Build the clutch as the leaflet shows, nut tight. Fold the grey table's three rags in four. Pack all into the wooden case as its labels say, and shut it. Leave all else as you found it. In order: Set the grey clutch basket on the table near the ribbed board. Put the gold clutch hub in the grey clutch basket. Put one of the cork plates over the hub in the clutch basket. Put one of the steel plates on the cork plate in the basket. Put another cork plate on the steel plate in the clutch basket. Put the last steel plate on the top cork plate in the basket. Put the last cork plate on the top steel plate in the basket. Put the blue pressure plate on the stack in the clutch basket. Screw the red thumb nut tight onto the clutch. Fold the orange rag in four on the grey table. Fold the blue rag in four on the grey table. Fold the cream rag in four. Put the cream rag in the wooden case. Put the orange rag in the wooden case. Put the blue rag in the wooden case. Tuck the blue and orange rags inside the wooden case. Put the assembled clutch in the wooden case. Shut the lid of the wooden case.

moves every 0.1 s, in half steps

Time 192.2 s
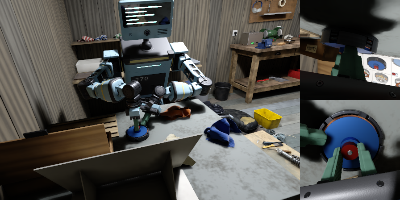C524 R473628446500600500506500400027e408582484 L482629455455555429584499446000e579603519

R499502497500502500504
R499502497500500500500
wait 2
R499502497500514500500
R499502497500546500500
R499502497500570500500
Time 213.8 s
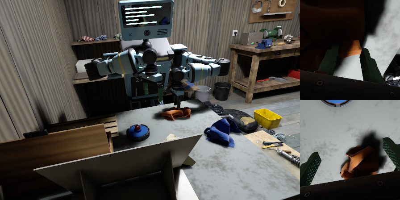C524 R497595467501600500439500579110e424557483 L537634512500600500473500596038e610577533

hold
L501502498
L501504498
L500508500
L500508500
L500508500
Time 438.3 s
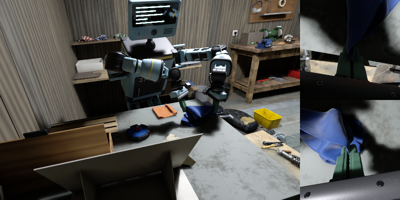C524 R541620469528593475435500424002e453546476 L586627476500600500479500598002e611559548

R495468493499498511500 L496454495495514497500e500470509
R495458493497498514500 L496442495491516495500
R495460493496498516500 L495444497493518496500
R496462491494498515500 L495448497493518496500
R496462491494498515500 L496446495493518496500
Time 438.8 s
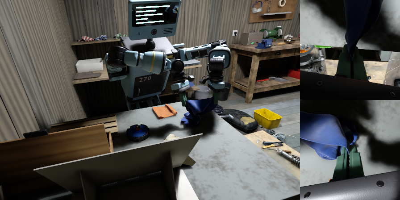C524 R540610467516595473437489423002e456540478 L585612475503600492495508600002e611551551

R493460492497498514500 L496444495492518498500
R493458492497498514500 L496444495492516498500
R497450489495498509500 L495442493491516495500
R500442488496496503500 L497440489492514493500
R496438486497496501500 L497438489492514493500e490466506
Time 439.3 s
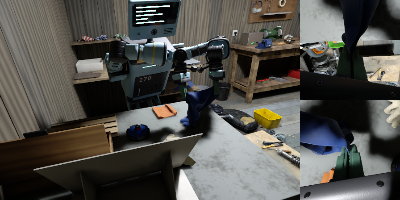C524 R539596464510595470441481422002e457535482 L584596473505599484510516598002e611545553

R496438486497496501500 L495438488492514493500
R498436487497496501500 L497436489492512493500
R498436487497496501500 L496436491492512493500
R498438487497496501500 L496438491492514493500
R498438487496496500500e499474515 L497438489492514493500
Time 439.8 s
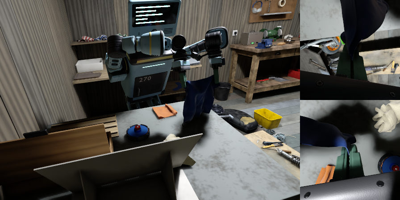C524 R538579461510594468444479420002e456529484 L583579471509597476523521595002e608537554

R498438487e499472518 L495436488491514495500
R498438487497498501500 L496438491491512495500
R498438487496496503500 L497438489492512493500
R499436486495496502500 L495438488492514493500
R499438486496496500500 L495438488492514493500
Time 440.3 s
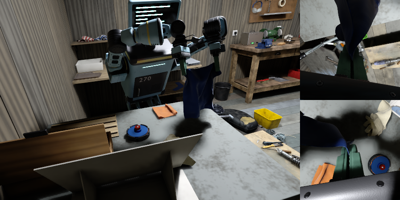C524 R537564458510593465446476419002e456523488 L582564468510594469534526590002e604531554

R497442489 L496440491492512493500
R498464495 L498464495
L499488497
R501500498
hold
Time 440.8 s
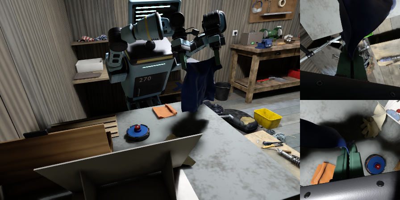C524 R537556456511593465447476419002e457521490 L581556467511593465540528587002e602529554

hold
R498500499500498500500
R496500498 L502500501500502500500
R493500496
R492500498 L500500500
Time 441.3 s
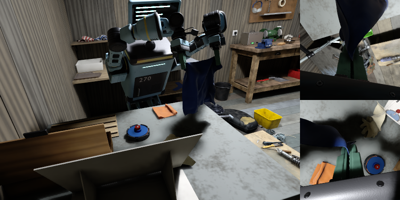C524 R536556456511593465448476418002e456521490 L582555467511593465540528587002e602529554

R492500498 Le498492504
R490500497
R490500497
R490502497
R492500498e492506493
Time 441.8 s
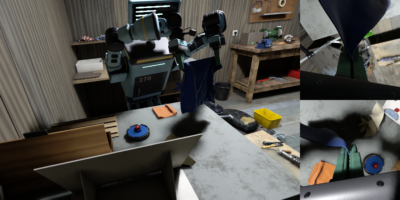C524 R534556455511593465447476418002e454521489 L581556467511593465540528587002e602528554

R492500498e494510490
R490500497e492512489
R490500497
R490500497
R490500497
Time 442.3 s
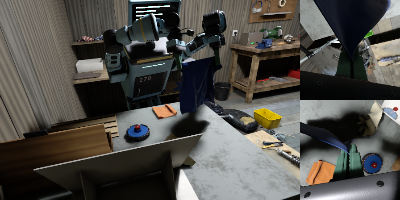C524 R531556454511593465448476418002e451523487 L581556467511593465540528587002e602528554

R504500500
hold
hold
hold
hold
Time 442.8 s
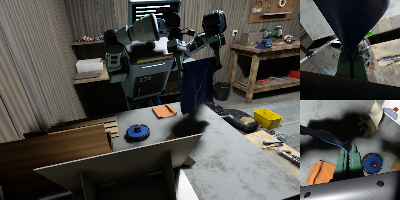C524 R532556454511593465448476418002e452523487 L582555467511593465540528587002e602528554

hold
hold
hold
hold
hold
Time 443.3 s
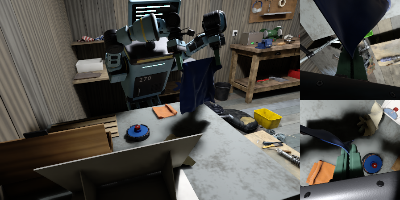C524 R532556454511593465448476418002e452523487 L581555467511593465540528587002e602528554

hold
hold
hold
hold
hold
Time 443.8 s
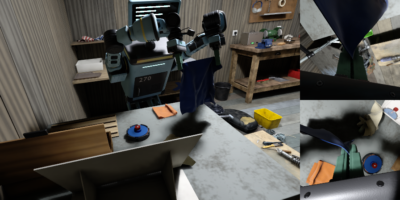C524 R532556454511593465448476418002e452523487 L581555467511593465540528587002e602528554

hold
hold
hold
R505502482496500500500 L505502482496500498500
R512504466492500498500 L513506464492500498500
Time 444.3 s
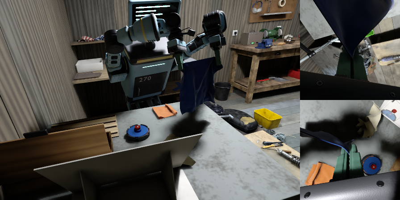C524 R532556453511592464447475419002e453523487 L582555466512593464540529587002e601528554

R518506459490500497500 L515508456490500497500
R519504458490500497500 L516506454490500497500
R517504461490500497500 L514504458490500497500
R515504460490500497500 L516506459490500497500
R515506460490500497500 L514506458489500496500
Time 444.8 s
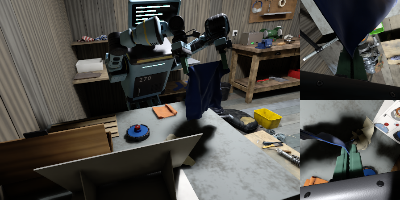C524 R537558441514588455446469422002e457526487 L586557453514589456541535584002e598531548

R515506465490500497500 L514506462490500497500
R506512494496500498500 L503512490497502501500
R494518524504500500500 L495518522504500502500
R488522539508500502500 L490520540508500502500
R487524541510500503500 L486524542510500503500
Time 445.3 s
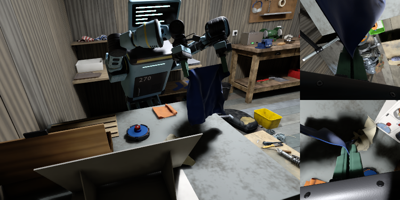C524 R537562444514589456447469421002e456527485 L586562455514589457541535584002e600533549

R486534542511500504500 L486534542511500504500
R485544544513500505500 L487544545513500505500
R484548546513500505500 L485548549513500505500e523506520
R484548546513500505500 L485548549513500505500
R485550549513500505500 L485548549513500505500
